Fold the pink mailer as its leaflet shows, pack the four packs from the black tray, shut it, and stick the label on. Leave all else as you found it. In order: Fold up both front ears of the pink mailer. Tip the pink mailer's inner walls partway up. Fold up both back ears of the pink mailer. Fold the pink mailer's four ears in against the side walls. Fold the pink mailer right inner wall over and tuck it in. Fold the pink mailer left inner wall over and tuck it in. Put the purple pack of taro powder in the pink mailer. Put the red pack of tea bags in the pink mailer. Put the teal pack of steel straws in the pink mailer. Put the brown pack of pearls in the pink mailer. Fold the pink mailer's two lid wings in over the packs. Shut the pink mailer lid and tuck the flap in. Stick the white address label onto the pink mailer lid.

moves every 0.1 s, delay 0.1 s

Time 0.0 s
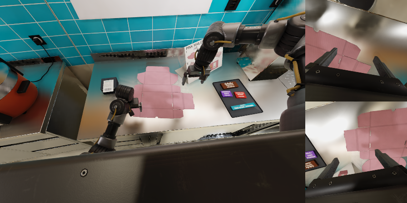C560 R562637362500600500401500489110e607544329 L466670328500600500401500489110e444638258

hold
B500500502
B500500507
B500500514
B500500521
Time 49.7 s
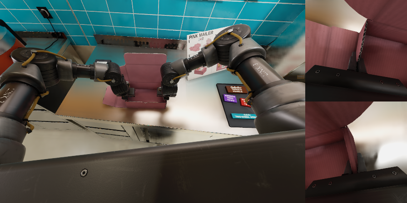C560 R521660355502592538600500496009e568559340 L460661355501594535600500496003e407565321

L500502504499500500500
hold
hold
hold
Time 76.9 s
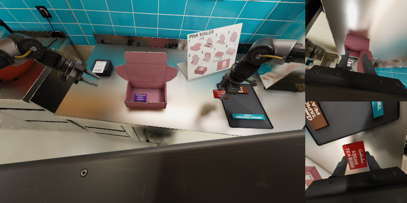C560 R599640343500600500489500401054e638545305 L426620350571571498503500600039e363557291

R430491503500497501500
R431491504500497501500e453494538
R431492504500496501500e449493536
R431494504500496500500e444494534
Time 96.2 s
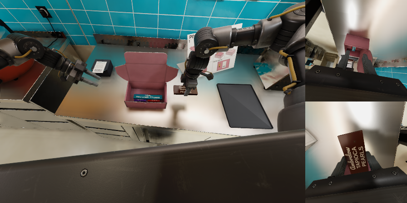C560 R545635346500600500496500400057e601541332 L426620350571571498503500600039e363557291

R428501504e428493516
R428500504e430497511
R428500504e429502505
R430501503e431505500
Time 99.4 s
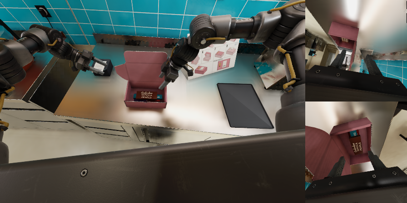C560 R513617348456590502496500400070e597540333 L431618374582557497503501600060e387555311

R537463505501500523500e570508457 L509498529500500494500
R534467514500500521474e554507462 L512499525500500494500
R527475529500500514500e526502478 L517500517
R519483541500500506478 L521502511e513507502
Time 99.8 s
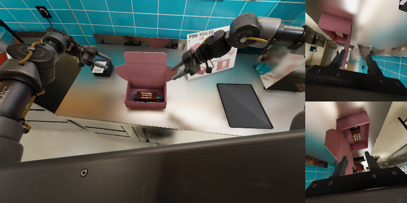C560 R527604352431573503496500400045e625544318 L435618384586551496504501600064e405562319

R510489544 L521501507e506498502
R506494537 L517501504e503497501
R504497522500500500500 L511500502e502498501
R502499508 L506500500500500500500
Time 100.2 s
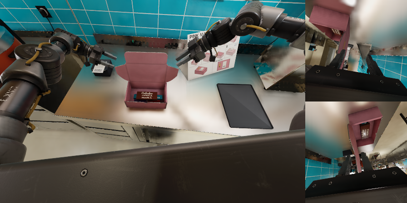C560 R532600368429571502496499400030e624542318 L444618387587550497503501600064e410563320

hold
hold
hold
hold
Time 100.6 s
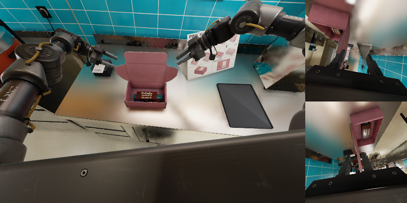C560 R532600369429571502496500400030e623542319 L444618387586550497503501600064e410563320

hold
R500501500
hold
hold
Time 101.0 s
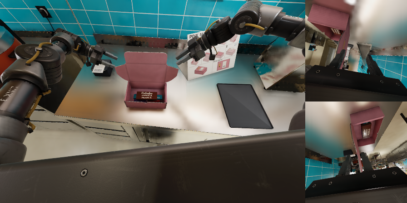C560 R532600369429571502496499400030e623542319 L444618387586550497503501600064e410563320

hold
R486513501 L504500499
R474525501 L509500498
R467532501 L511500497
R469530502 L510500497
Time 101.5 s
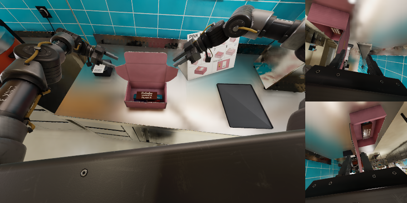C560 R527605369429571502496499400030e619545322 L446618387587550497503501600064e410563321

R473526501 L511500497
R479520500 L511499496
R488512499 L508499497
hold
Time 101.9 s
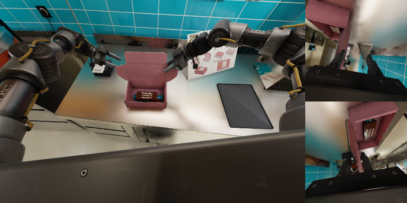C560 R516616369429571502496499400030e612552327 L450619385587550497503501600064e409561320

R500500500
R501499500500500500470
hold
hold
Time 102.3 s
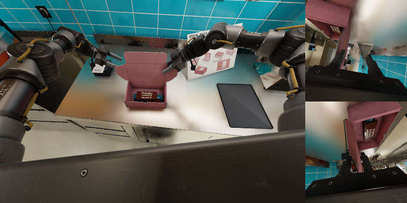C560 R515617369429571502496499400030e611553327 L451618385586550497503501600064e409561320

hold
hold
hold
R500500500 L500500499
R500502500 L498502494
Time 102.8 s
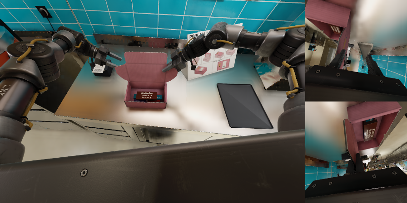C560 R515617369429571502496499400002e611553327 L451618385586550497503501600064e409561320

R500503500 L496505488
L496507482
R500504500 L500508478
L508506474
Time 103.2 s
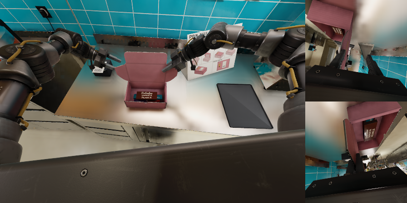C560 R515617369429571502496499400002e611553328 L450620381587550497503501600064e402561318

L516502474
L524500477
L529499482500500500494
L532499490
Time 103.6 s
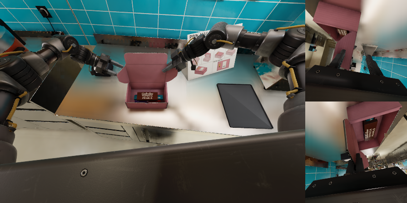C560 R515617369429571501498499400002e611553328 L456622371586550497503501600064e389568311

L534499496500500499481
L534500504
L531500509
L520500508
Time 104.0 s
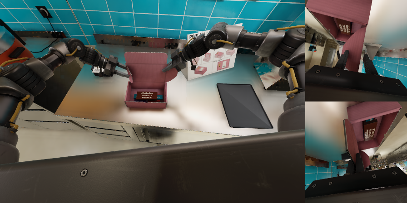C560 R515617370429571502496499400002e611553328 L468621369586550497504500600045e391572310

hold
hold
L500501501500500500460
L500501501500500500460
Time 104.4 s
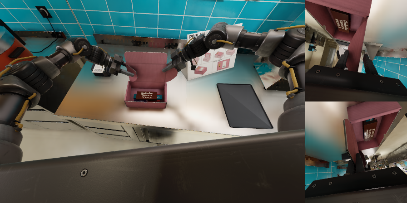C560 R515617370429571502496499400002e611553328 L473621370587550497504500600045e394572312

L500500501499500500460
L500500502500500500468
L500500502500500500500
L500500501
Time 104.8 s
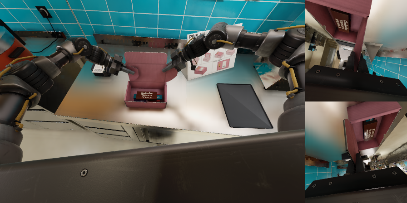C560 R515617370429571502496499400002e611553328 L473621370587550496504501600009e395572313

R500504500500500500527
hold
hold
hold
